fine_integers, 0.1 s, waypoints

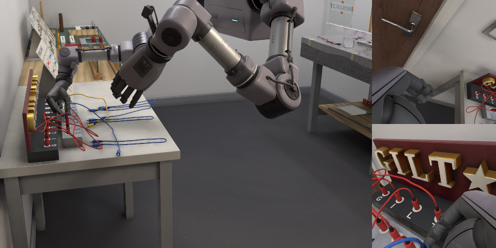R 533 -419 79, -21 64 -74, 98 13 -17, 1, tips 13 35 125, 21 57 126, 5 44 67, -12 41 59, -27 39 54. L 498 250 369, -33 -83 -46, -84 3 55, 96, tips 15 12 123, 26 -105 124, 5 -106 125, -16 -106 122, -40 -102 103. Base. Camera 905 1316 648, -43 -84 -34, -89 46 0
53259,-41881,7900,-16764,-17894,-4600,70,1348,3466,12474,2124,5652,12610,500,4420,6732,-1155,4126,5935,-2739,3876,5396,49768,24998,36861,16544,-12327,3290,9600,1505,1200,12308,2592,-10545,12443,500,-10622,12529,-1612,-10635,12168,-3973,-10205,10317,0,0,0

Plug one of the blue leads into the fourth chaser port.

53093,-41967,7388,-16649,-17379,-4531,0,1548,4266,12274,2024,4753,12308,500,4429,6639,-1153,4207,5849,-2754,3886,5394,49761,25007,36890,16588,-12365,3324,9600,1500,1195,12310,2592,-10541,12444,500,-10617,12530,-1612,-10634,12168,-3972,-10201,10319,0,26,2
